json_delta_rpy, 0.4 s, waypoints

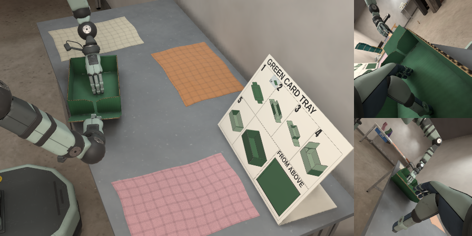R 359 -317 92, 8 44 -90, 17 88 44, 81, tips 13 -11 103, 18 90 104, 3 87 105, -11 85 103. L 418 33 13, 2 -4 -100, 4 100 -4, 81, tips 12 12 102, 18 -89 104, 4 -89 105, -11 -90 102. Base. Camera 307 -1219 982, 25 69 -68, 95 -32 2

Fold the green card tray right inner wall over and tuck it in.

{"right": {"position": {"x": 1.9, "y": -0.6, "z": -2.0}, "rotation": {"roll": 0.0, "pitch": 0.1, "yaw": 0.0}, "index": {"index_x": -0.9, "index_y": -0.9, "index_z": 0.0}, "middle": {"middle_x": -0.2, "middle_y": 2.7, "middle_z": 0.2}, "ring": {"ring_x": 0.3, "ring_y": 4.5, "ring_z": -1.4}}, "left": {"position": {"x": -0.5, "y": 3.2, "z": -10.8}, "rotation": {"roll": 0.5, "pitch": 0.6, "yaw": -1.0}, "grip": 0.92, "thumb": {"thumb_x": -2.1, "thumb_y": -5.9, "thumb_z": 0.9}, "index": {"index_x": -0.1, "index_y": 1.0, "index_z": 0.6}, "middle": {"middle_x": -0.1, "middle_y": 9.0, "middle_z": 1.6}, "ring": {"ring_x": 0.1, "ring_y": 0.7, "ring_z": 0.0}}, "base": {"forward": 0.2, "left": 0.0, "turn_left": 0.0}}
